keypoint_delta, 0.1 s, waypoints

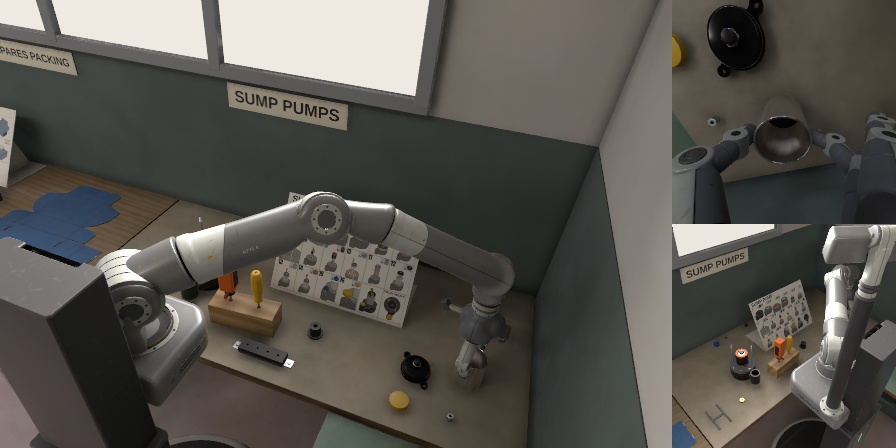R 383 950 747, 5 100 -3, 62 0 78, 65, tips 0 -47 174, 30 111 168, 0 42 174, -30 109 169. Base. Camera 1029, 3 59 81, 100 -4 0

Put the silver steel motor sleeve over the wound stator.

R495490500509500511491500489t500515497i500493504m500481496r500490506 B500500500
